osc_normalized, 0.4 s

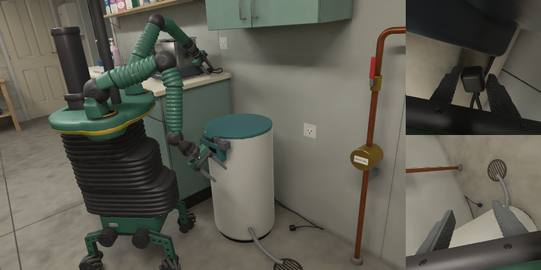R 535 -164 618, 62 19 -76, -66 -39 -64, 62. L 390 732 931, 41 47 -78, 43 66 62, 44. Base. Camera 730 -1300 1260, -20 91 -36, 98 17 -11

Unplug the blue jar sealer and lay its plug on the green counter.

[0.000, 0.000, 0.000, 0.000, 0.000, 0.000, -0.14, -0.011, -0.008, 0.058, -0.005, 0.001, 0.008, -0.13, 0.000, 0.000, 0.000]
